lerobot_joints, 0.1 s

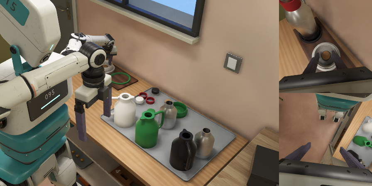R joints 135 17 -99 90 -47 96 -108, 371 -34 435, 0 0 -100, 0 100 0, 128. L joints 104 128 -120 43 -109 55 64, -194 867 57, -34 34 -88, 71 71 0, 55. Torso joints 391. Base. Camera 826 -650 1107, -36 73 -58, 88 47 5
{"right_j1.pos": 135.5, "right_j2.pos": 16.7, "right_j3.pos": -98.5, "right_j4.pos": 89.6, "right_j5.pos": -46.7, "right_j6.pos": 95.9, "right_j7.pos": -108.1, "right_grip.pos": 100, "left_j1.pos": 104.5, "left_j2.pos": 128.0, "left_j3.pos": -120.5, "left_j4.pos": 43.4, "left_j5.pos": -109.3, "left_j6.pos": 55.2, "left_j7.pos": 64.0, "left_grip.pos": 43, "t1.pos": 391.0, "forward.pos": 0.0, "left.pos": 0.0, "turn_left.pos": 0.0}

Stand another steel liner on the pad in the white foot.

{"right_j1.pos": 135.4, "right_j2.pos": 16.7, "right_j3.pos": -98.5, "right_j4.pos": 89.6, "right_j5.pos": -46.7, "right_j6.pos": 95.9, "right_j7.pos": -108.2, "right_grip.pos": 100, "left_j1.pos": 97.3, "left_j2.pos": 130.1, "left_j3.pos": -115.5, "left_j4.pos": 51.9, "left_j5.pos": -108.9, "left_j6.pos": 57.7, "left_j7.pos": 67.4, "left_grip.pos": 43, "t1.pos": 391.0, "forward.pos": -0.1, "left.pos": 0.0, "turn_left.pos": 0.0}
